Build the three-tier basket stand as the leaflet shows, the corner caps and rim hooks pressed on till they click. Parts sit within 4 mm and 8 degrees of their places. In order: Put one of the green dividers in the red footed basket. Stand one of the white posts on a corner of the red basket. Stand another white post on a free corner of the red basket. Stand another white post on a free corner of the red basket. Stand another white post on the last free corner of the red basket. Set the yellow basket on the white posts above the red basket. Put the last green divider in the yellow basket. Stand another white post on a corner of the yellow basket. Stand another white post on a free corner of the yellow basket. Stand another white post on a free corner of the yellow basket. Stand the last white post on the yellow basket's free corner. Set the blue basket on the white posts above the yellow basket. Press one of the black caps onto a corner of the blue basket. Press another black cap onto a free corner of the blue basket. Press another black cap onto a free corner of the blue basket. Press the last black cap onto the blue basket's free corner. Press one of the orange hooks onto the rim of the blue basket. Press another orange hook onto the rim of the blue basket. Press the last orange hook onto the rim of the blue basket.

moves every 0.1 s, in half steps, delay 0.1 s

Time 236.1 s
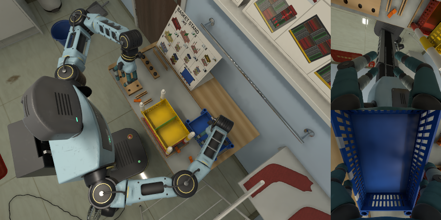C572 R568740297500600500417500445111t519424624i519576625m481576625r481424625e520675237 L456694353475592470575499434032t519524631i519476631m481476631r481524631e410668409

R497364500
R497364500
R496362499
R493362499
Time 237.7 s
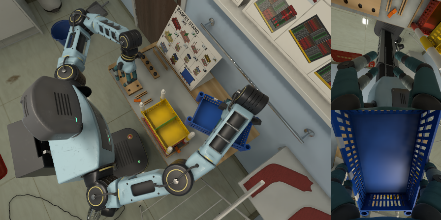C572 R561669298500600500459500409111t519424624i519576625m481576625r481424625e513644246 L456694353475592470575499434032t519524631i519476631m481476631r481524631e410668409

R476464499500454500500e485472505
R475464500500456500500e483474506
R472466500500456500500e484478502
R469470501500456500500e486476497
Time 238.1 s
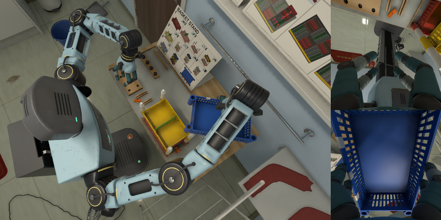C572 R558662298500600500487500401111t519424624i519576625m481576625r481424625e511639246 L456694353475592470575499434032t519524631i519476631m481476631r481524631e410668409

R469472501500454500500e486478495
R467476499500454500500e487476493
R466478501501454501500e487478490
R463480501501456501500e487478487
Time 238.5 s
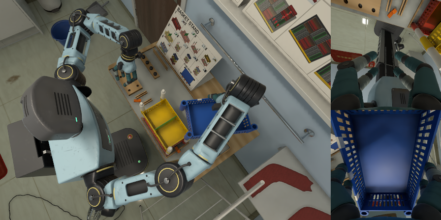C572 R553657299500600500516500401111t519424624i519576625m481576625r481424625e509635245 L456694353475592470575499434032t519524631i519476631m481476631r481524631e410668409

R462484499501456501500e488480486
R460486501500454500500e490484487
R462490502500454500500e490482487
R462492502500454500500e490484487
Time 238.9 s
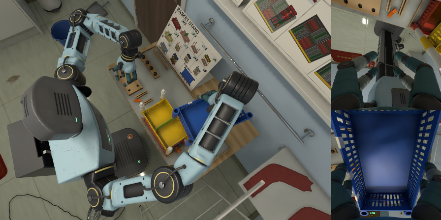C572 R546655300500600500544500410111t519424624i519576625m481576625r481424625e506631242 L456694353475592470575499434032t519524631i519476631m481476631r481524631e410668409

R460496501500454500500
R460498501501454501500
R459500502501456501500
R460502501500456503500
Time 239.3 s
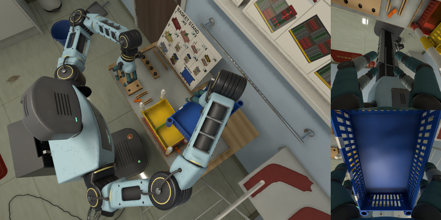C572 R539654301500600500568500427111t519424624i519576625m481576625r481424625e505628238 L456694353475592470575499434032t519524631i519476631m481476631r481524631e410668409

R460504501499454501500e498496490
R460506501500454500500e493490487
R460508504500454500500e493490487 Le500494500
R459508502501454501500
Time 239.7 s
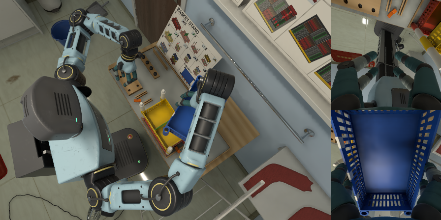C572 R533655302500600500586500449111t519424624i519576625m481576625r481424625e505628236 L456694353475592470575499434032t519524631i519476631m481476631r481524631e410668409

R460510501501454501500
R460514501501454501500
R462516502500456500500
R460518504499456501500
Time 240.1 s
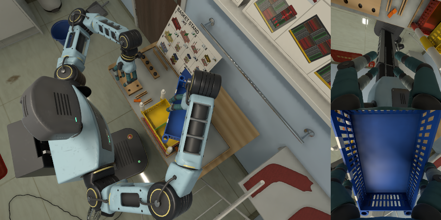C572 R526656302500600500596500473111t519424624i519576625m481576625r481424625e505627233 L456694353475592470575499434032t519524631i519476631m481476631r481524631e409667409

R459520502499454501500t500527508i500457509m500459509r500540509
R462520502501456501500
R473512499501470501500
hold
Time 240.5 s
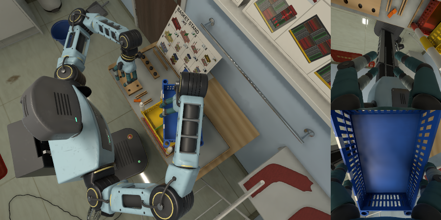C572 R519661303500600500600500505111t519424624i519576625m481576625r481424625e506629232 L456694353475592470575499434032t519524631i519476631m481476631r481524631e409667409

hold
hold
R484510499500484500500e499500499
R470520502500468500500e503504497
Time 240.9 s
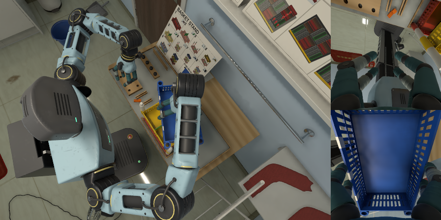C572 R517661304499600500599501511111t519424624i519576625m481576625r481424625e507630231 L456694353475592470575499434032t519524631i519476631m481476631r481524631e409667409

R462530502500456500500e506508497
R459534502500454500500
R462540502500456500500
R466544501501458501500
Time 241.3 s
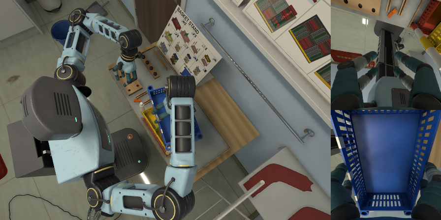C572 R511666304500600500594500534111t519424624i519576625m481576625r481424625e507631230 L456694353475592470575499434032t519524631i519476631m481476631r481524631e409667409

R477544500501468501500
R489538497501480501500
R494524497
hold
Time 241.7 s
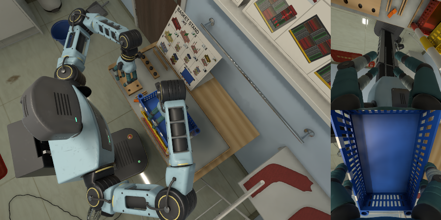C572 R507674305500600500584500554111t519424624i519576625m481576625r481424625e510634230 L456694353475592470575499434032t519524631i519476631m481476631r481524631e409667409

R497502497500500500500
hold
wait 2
R499502499
R499506499
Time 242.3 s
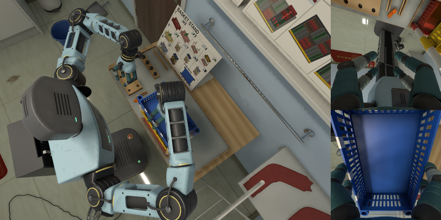C572 R507676305500600500584500555111t519424624i519576625m481576625r481424625e510635230 L456694353475592470575499434032t519524631i519476631m481476631r481524631e409667409

R499510499
R497512497
R497512497
R497512497
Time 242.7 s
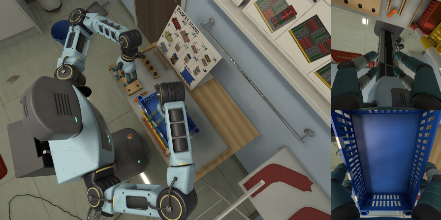C572 R507678305499600500584500554111t519424624i519576625m481576625r481424625e511636230 L456694353475592470575499434032t519524631i519476631m481476631r481524631e409667409

R500512497
R500512497
R499512496
R497510497
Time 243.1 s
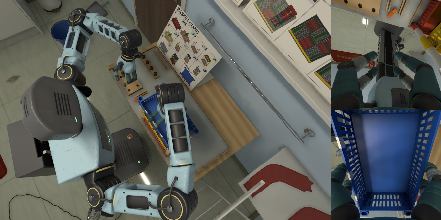C572 R507680305500600500584500554111t519424624i519576625m481576625r481424625e511637229 L456694353475592470575499434032t519524631i519476631m481476631r481524631e409667409

R497510497
R497512497
R497512497
R499510499
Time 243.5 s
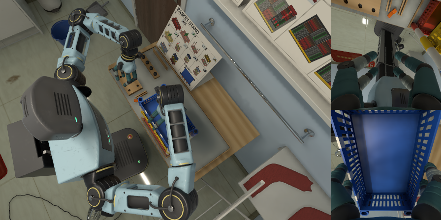C572 R507683305499600500584500554111t519424624i519576625m481576625r481424625e512638229 L456694353475592470575499434032t519524631i519476631m481476631r481524631e409667409

hold
R497498497
R500498497
hold
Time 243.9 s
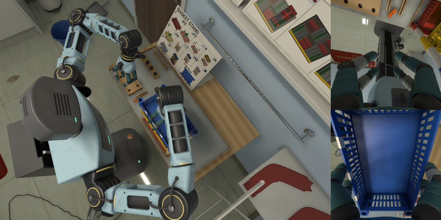C572 R507684305500600500584500554111t519424624i519576625m481576625r481424625e512638229 L456694353475592470575499434032t519524631i519476631m481476631r481524631e409667409

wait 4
R497500497t500520507i500467509m500470509r500529509
Rt500507503i500489505m500490504r500509504
Rt500499499i500501499m500501499r500499499
Rt500497498i500503498m500503498r500497498
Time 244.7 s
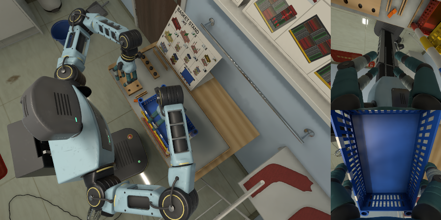C572 R507684305500600500584500554111t519424624i519577624m481577624r481423624e512638229 L456694353475592470575499434032t519524631i519476631m481476631r481524631e409667409

Rt500495497i500505497m500505497r500495497
Rt500491495i500508495m500509495r500491495
hold
Rt500495497i500505497m500505497r500495497
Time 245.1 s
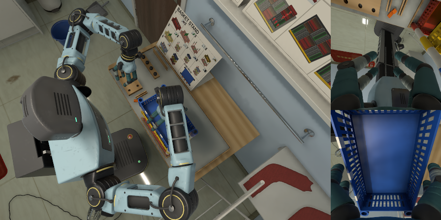C572 R507684305499600500584500554111t519417620i519583620m481584620r481417620e512638229 L456694353475592470575499434032t519524631i519476631m481476631r481524631e409667409

Rt500498499
hold
R500496497 L500502500500498500500t500501500i500499500m500498500r500501500
R500484497 L512514514503492500500
R500470497 L526528531504482499500
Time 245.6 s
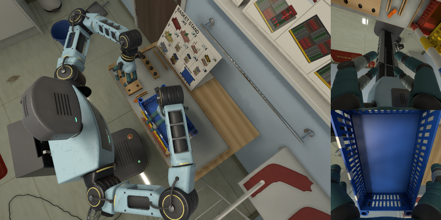C572 R507684305499600500584500554111t519414619i519586619m481587618r481414619e512638229 L456694353475592470575499434032t519524631i519476631m481476631r481524631e409667409

R500458494 L540544547507472498500r500501500
R504452487 L549554559508462497500
R521450464 L551558560508456497500
R538450437 L551556557508454497500
